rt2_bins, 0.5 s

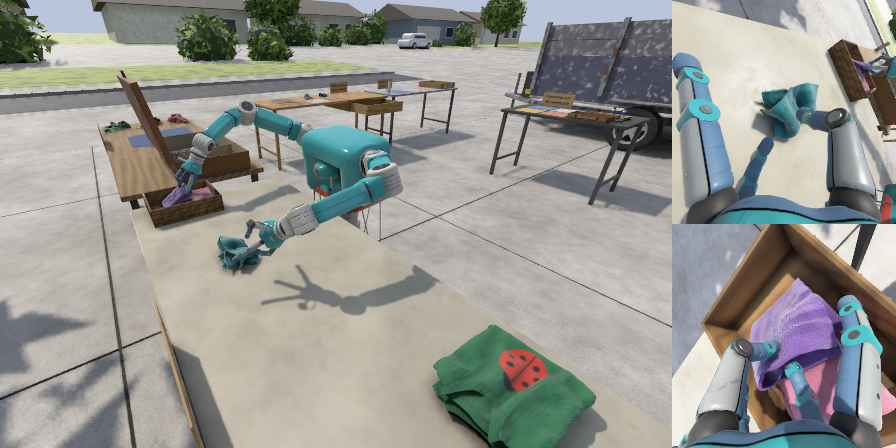R 691 -287 102, 57 0 -82, -82 2 -57, 1, tips 0 -14 122, 76 0 122, 0 1 123, -76 0 122. L 630 365 122, 43 -71 -56, 29 -47 83, 40, tips 0 27 123, 95 0 110, 0 -27 123, -96 0 108. Base. Camera 892 1174 640, -50 -72 -49, -82 58 -1

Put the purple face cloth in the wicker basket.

0 125 128 127 128 127 128 255 128 121 132 134 128 125 128 142 137 120 128 124 128 128 128 128 128 128 174 128 128 128 128 128 128 128 128 128 128 128 128 128 128 128
